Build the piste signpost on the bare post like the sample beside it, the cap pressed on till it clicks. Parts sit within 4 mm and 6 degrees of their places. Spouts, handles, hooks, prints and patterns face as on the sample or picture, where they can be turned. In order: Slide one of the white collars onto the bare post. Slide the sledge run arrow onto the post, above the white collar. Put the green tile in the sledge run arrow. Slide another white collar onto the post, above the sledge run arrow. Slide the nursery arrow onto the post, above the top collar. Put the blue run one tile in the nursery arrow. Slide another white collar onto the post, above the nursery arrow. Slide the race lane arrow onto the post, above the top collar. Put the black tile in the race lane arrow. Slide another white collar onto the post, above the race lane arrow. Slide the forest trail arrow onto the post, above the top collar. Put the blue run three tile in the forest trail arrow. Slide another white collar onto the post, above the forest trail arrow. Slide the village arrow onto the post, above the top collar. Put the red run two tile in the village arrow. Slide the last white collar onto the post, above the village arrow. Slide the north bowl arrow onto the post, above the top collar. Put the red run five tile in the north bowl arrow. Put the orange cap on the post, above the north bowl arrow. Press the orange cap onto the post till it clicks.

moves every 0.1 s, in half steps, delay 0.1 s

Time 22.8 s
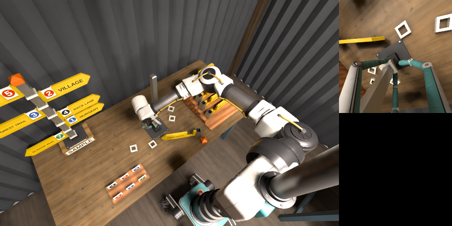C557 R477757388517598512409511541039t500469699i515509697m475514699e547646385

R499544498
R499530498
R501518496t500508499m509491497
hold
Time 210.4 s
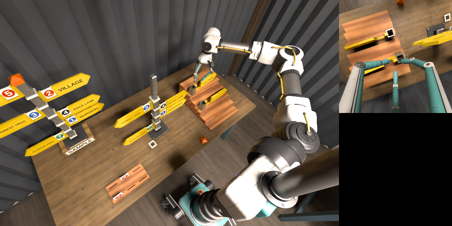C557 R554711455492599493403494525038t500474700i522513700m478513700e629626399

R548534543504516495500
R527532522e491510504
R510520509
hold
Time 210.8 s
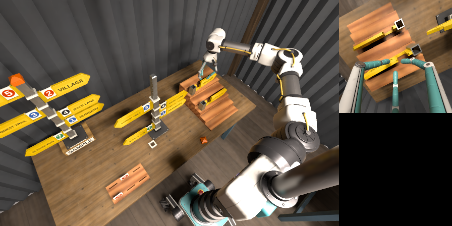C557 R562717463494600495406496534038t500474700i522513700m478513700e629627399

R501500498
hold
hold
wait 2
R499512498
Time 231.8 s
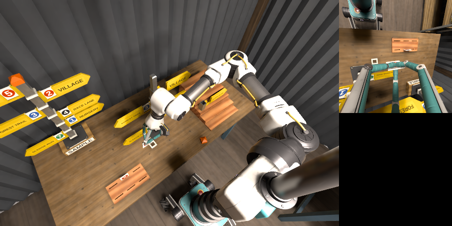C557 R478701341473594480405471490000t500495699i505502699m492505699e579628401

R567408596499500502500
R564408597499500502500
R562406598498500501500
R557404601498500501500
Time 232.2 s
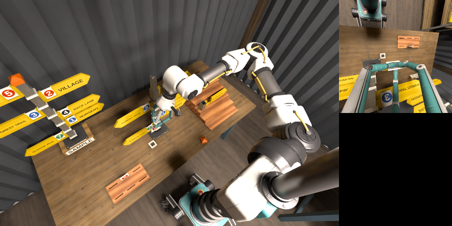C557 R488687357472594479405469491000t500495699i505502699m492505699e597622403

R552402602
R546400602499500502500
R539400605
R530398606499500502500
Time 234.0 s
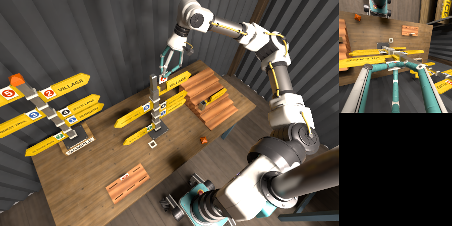C557 R495651401469592477406466491000t500495699i505502699m492505699e604611401

hold
R499498496
R498498493
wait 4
R501500496
R501504496501502502500
R502508494501506502500
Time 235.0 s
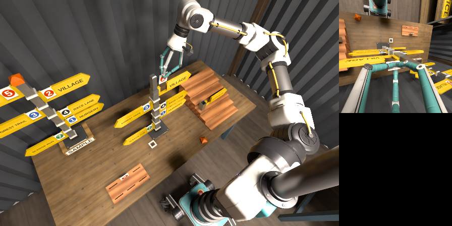C557 R495652400469592477406466491000t500495699i505502699m492505699e604611401

R504512495501506504500
R504514495501506502500
R501514496501504502500
R499514496
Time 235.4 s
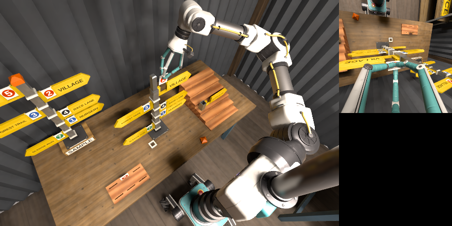C557 R495654400467592478407465494000t500495699i505502699m492505699e607612402

R501510498
R504506499
R504504499503500497500
R499504496507500491500
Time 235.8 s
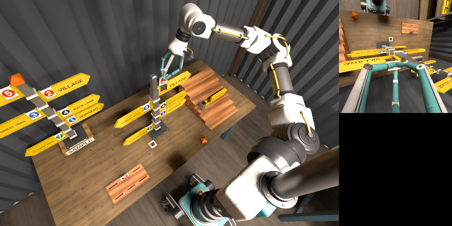C557 R496656400466592479407464495000t500495699i505502699m492505699e607613402

R492506492510500486500
R487506488513500483500
R489508489513500485500
R493510490
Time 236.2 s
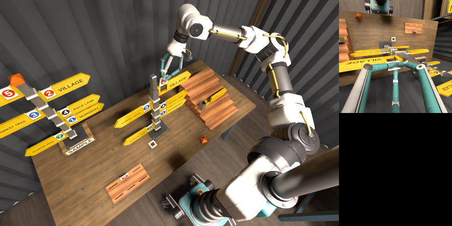C557 R495657400472595484405471493000t500495699i505502699m492505699e602611401

R496512493
R497512495
R497514495
R497514495e504506501
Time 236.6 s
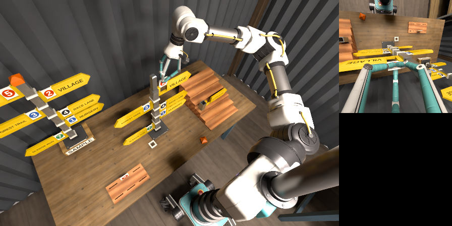C557 R495659399475596486404474492000t500495699i505502699m492505699e601611402

R499514496e508504500
R499514496
R501514496
R499514496
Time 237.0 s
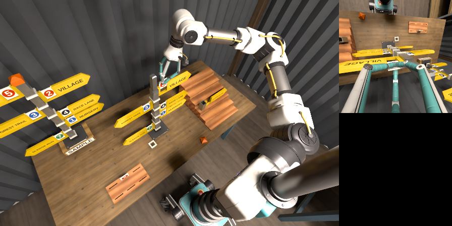C557 R494662399475596486404474492000t500495699i504502699m492505699e602612402

R499514498
R499514496
R499514496
R499514496
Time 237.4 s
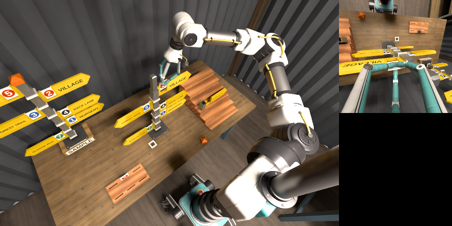C557 R494664399475596486404474492000t500495699i504502699m492505699e602613402

R499514496
R499514496
R499514496
R499514496
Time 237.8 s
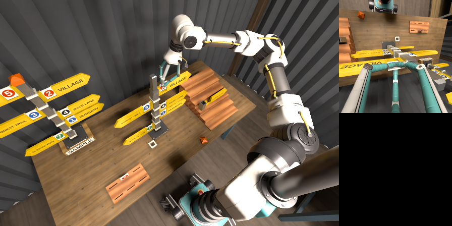C557 R494667399475596486404474492000t500495699i504502699m492505699e602614402

R499514496
R499514496
R499512496
R499508498
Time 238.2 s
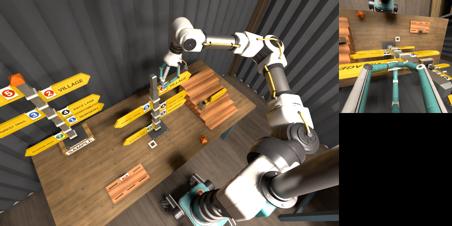C557 R494669399475596486404474492000t500495699i504502699m492505699e602615402

hold
hold
Rt500508497i489494495m512493495
Rt500503499i496498499m504498499
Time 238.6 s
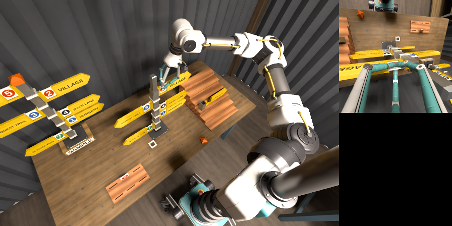C557 R494670399475596486404474492001t500495699i505503699m491505700e602616402

Rt500499500i501500500m499500500
Rt500499500i501501500m499500500
Rt500498500i502501500m499501500
Rt500498500i502501500m498501500
Rt500493500i505503500m495503500
Rt500493500i506504500
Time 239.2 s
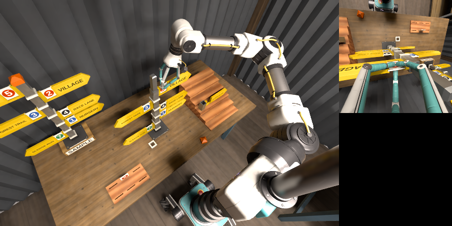C557 R494671399475596486404474492007t500492699i507504699m489507700e602616402

Rm498501499
Rt500498501m501499500
Rt500499501
hold
R499494496
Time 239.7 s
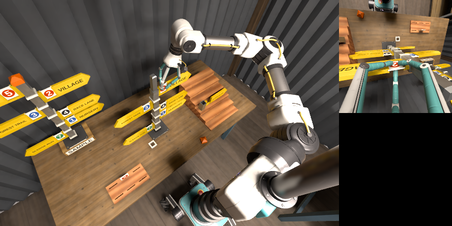C557 R494670399475596486404474492017t500485700i513507699m487508700e602616402

R499482496
R499468496t500497500i502501501m498501500
R502450494t500492500i507504501m493504500
R506440487501498498500t500487500i512507500m488507500
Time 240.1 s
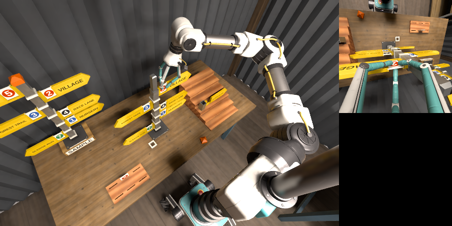C557 R494667399475596486404474492023t500482700i515509700m485509700e602614402

R519444470503494497500t500484500i515509500m486509500e510470494
R531458448505490497500t500487500i512507500m488507500e520474495
R544490425507482496500i507504500e534488497
R548522410510476494500e534500499
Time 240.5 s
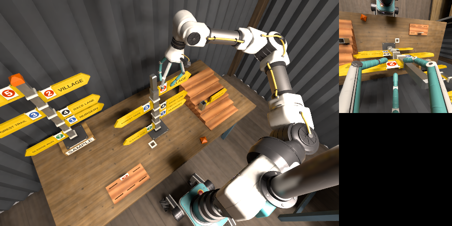C557 R498660393477597487404476488058t500465700i530517700m470518700e604610401

R541558406512470495500
R528586408512466495500
R514608415510464494500
R501620423510462494500
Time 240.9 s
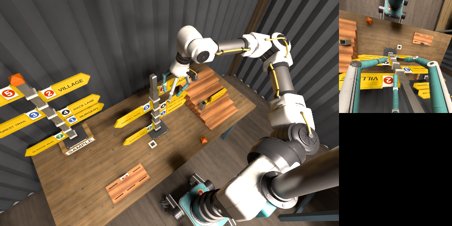C557 R504671380482598490407479470059t500464700i531518700m469518700e606614402

R487626434510462494500e459554507
R479628442510462494500e453552505
R470630450510462494500
R465630455510462494500
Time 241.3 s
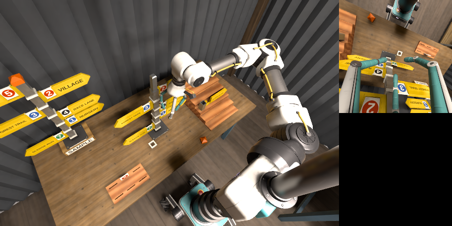C557 R502691371487599492414485451059t500464700i531518700m469518700e599621403

R462634458510462494500
R459634461510462494500
R456632465509462496500e432564491
R455630467509462496500
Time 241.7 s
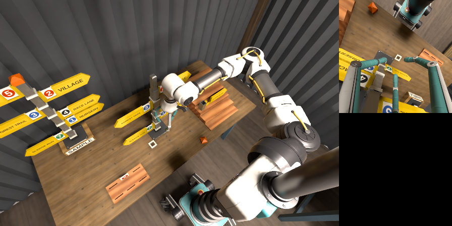C557 R496713365492600494426490433059t500464700i531518700m469518700e587632402

R453630468507460496500
R452630470507460496500
R452632472505460495500
R453632474507462496500
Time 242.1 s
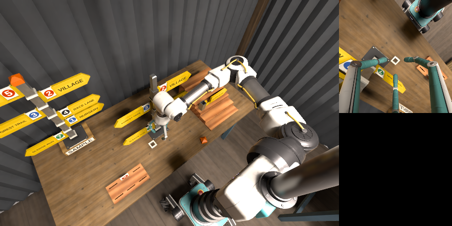C557 R489733361495600497442495419059t500464700i531518700m469518700e575642399

R457630475505462495500e431564464
R461626477505466495500e436560461
R468612481505472497500
R477596485505480497500
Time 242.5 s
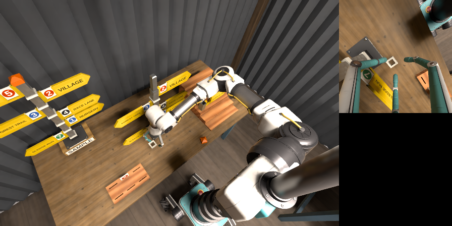C557 R483753358499600498458498409059t500464700i531518700m469518700e564652393

R486572492504486499500
R493550494502492499500
R497528497
hold
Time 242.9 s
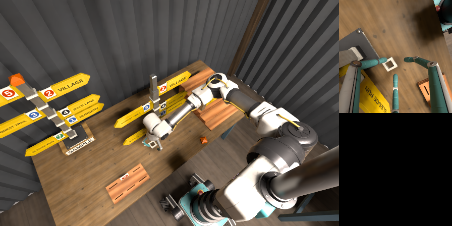C557 R481763357500600500464500407059t500464700i531518700m469518700e560657389

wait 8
R500498500
hold
hold
R498510499
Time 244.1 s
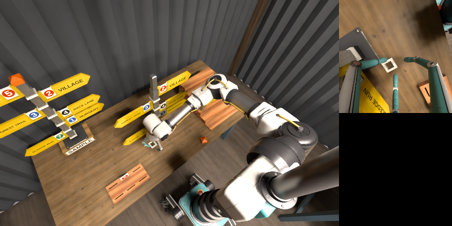C557 R481764357500600500464500407059t500464700i531518700m469518700e560658389

R498522499
R499536498
R499542498t500503500i497498500m503498500
R499538498t500509500i492496500m508496500
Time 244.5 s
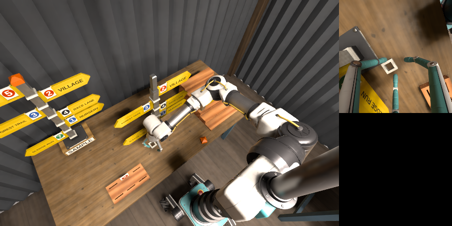C557 R481769357500600500464500407058t500464700i531518700m469518700e560661388

R499530498t500503499i497498499m503498499
Rt500507498i491495498m509495498
R501510496t500509498i490494497m511492497
Rm510493498
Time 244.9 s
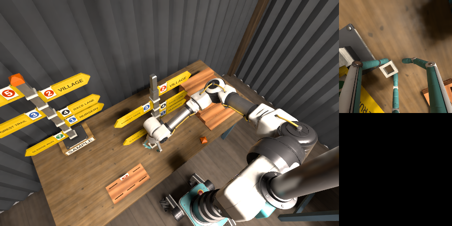C557 R481772357500600500464500407043t500470699i521512698m475516699e559663387

Rm509492498
Ri498499500
Rm508491498
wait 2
R501486496
R501468496500502500500
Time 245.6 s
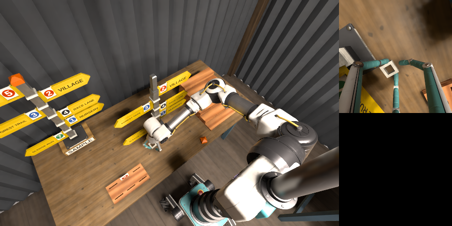C557 R481772357500600500464500407038t500471699i515509697m476516699e560663387

R501438498500506500500m507490498e505460518
R502410501500512500500
R502384501501522498500
R504368501502532499500
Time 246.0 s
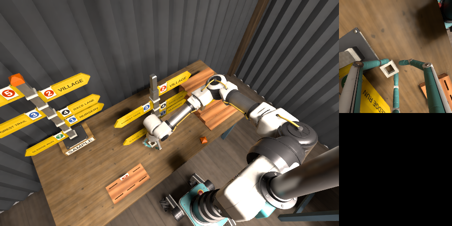C557 R481761357500600500459500409038t500471699i515509697m476516699e561656390

R506360500502540499500m507489497
R508356500502546499500
R511356499500548500500e519428522
R511356499500548500500
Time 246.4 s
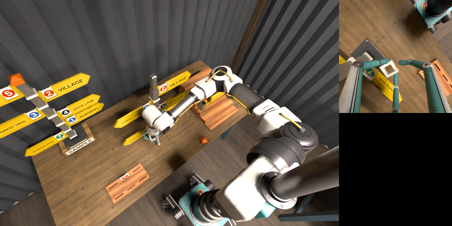C557 R482739358500600501439501421038t500471699i515509697m475516699e563646394

R511354499500548500500
R513354499501550498500
R513354499501550498500
R512354501501550498500e514422508
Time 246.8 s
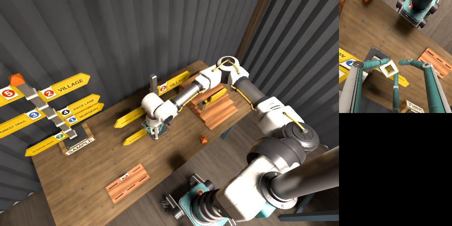C557 R484717358500600501420501439038t500471699i515509697m475516699e566634396

R512354501500548500500e517420507
R512354503500548500500m506489498e514414502
R511356505500546500500
R510356509500548500500
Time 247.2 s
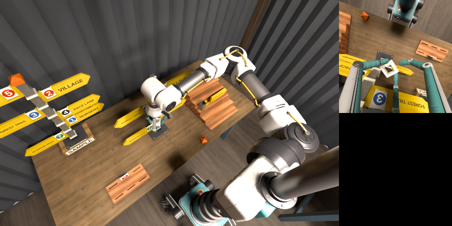C557 R486694359500600502407501462038t500471699i515509697m475515699e569621397

R509356513500548500500
R506356516500548500500
R502356521500546500500
R501356525500546500500e511422484
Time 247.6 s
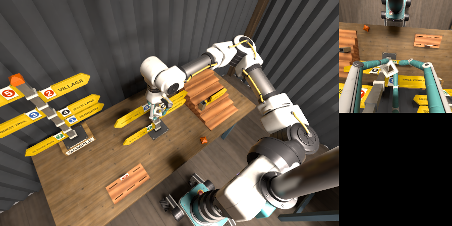C557 R487672362500600501401500487038t500471699i515509697m474515699e571609396

R497358532500546500500e509424482
R495360538500546500500e505420476
R488364549500546500500e507406467
R483372560500544500500e502410463
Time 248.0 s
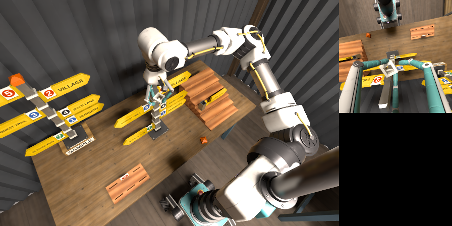C557 R486651368500600501401500512038t500471699i515509697m474515699e572597393

R476384572500542500500e492422462
R469400581500538500500e485430458
R465430581500530500500e475450464
R464458575500522500500e475472472
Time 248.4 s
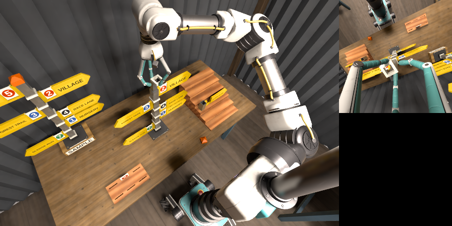C557 R482635380501600500406501533038t500471699i515509697m474515699e570585386

R472484556500514500500
R481502536
R489508518502504501500
hold
